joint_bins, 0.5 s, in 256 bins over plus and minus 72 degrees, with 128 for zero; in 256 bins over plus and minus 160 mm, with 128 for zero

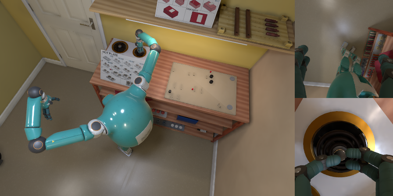R joints 79 96 -91 65 -69 76 6, 394 -651 956, -1 0 -100, -92 39 1, 7, tips 0 -14 130, 12 11 131, -12 10 131. L joints 111 91 -70 108 -61 108 -14, 360 320 1194, 0 0 -100, 47 -88 0, 126, tips 0 75 145, 12 -74 147, -12 -74 147. Torso joints 483. Base. Camera -430 305 2313, 27 -38 -89, -77 -63 3

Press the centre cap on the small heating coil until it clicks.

125 127 128 127 129 125 127 0 128 132 128 128 124 128 128 125 128 128 127 128 128 128 128 128 255 128 128 128 128 128 128 128 128 128 128 128 128 128
